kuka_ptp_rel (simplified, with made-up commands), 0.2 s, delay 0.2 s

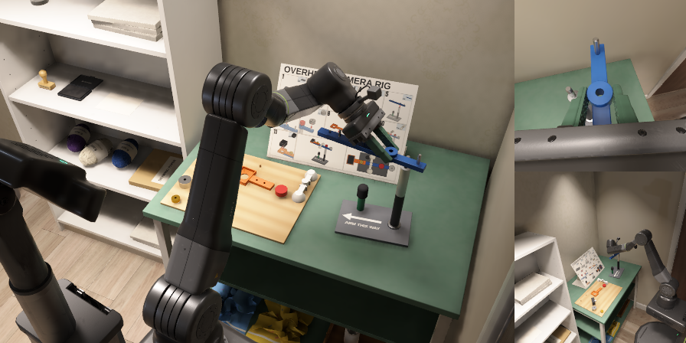R joints -4 41 74 -52 76 -69, 637 -175 301, 2 -76 -64, -100 -2 0, 31. Torso joints 415. Camera -343 -483 1143, 60 43 -67, 56 -83 -3

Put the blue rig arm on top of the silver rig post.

PTP_REL {A1 1.66, A2 -0.97, A3 0.59, A4 -1.17, A5 -5.27, A6 -4.11}
GRIP(0.0)
